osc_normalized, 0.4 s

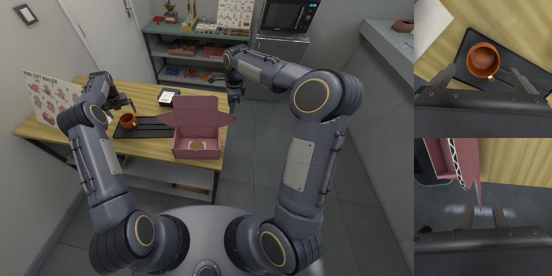R 559 -109 234, 0 -5 -100, 100 -1 0, 36. L 651 461 104, 10 4 -99, 41 -91 0, 110. Base. Head 0 54. Camera 47 1 718, 58 0 -81, 0 -100 0

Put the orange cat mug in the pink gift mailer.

[0.000, 0.000, 0.000, 0.000, 0.000, 0.000, 0.34, 0.020, 0.015, -0.286, 0.000, 0.000, 0.000, -1.00, 0.000, 0.000, 0.000, 0.000, 0.000]
